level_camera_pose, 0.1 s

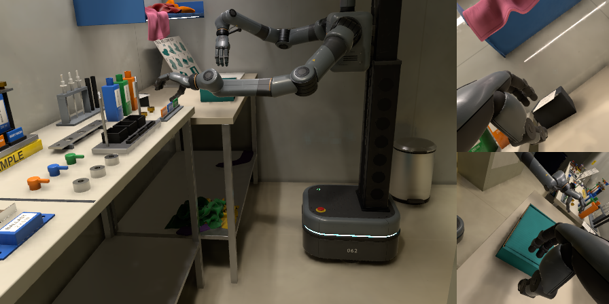R -26 238 2076, 2 100 6, -16 6 -99, 52, tips 17 12 123, 27 81 125, 6 81 124, -16 81 121. L -270 294 1605, -69 68 25, 64 73 -23, 50, tips 17 -13 123, 27 -80 125, 6 -80 125, -16 -80 121. Base. Camera 1187, -2 33 94, 100 5 0
R494560769502600506484506401052t500500500i500500500m500500500r500500500 L432574651431568525564573477050t500500500i500500500m500500500r500500500 B500500500

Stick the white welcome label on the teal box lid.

R494559769502600506484506401052 L432576652431568525564573477050
